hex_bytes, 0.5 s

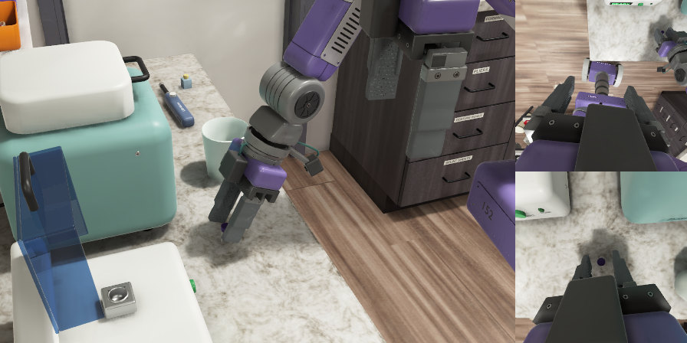R -37 574 683, -41 89 -20, -45 0 89, 40. L 135 259 468, 0 100 0, -18 0 98, 94. Camera 607, 1 57 82, 100 -2 0

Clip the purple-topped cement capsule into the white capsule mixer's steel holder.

8018007F9800800800FF1800800800800800800000
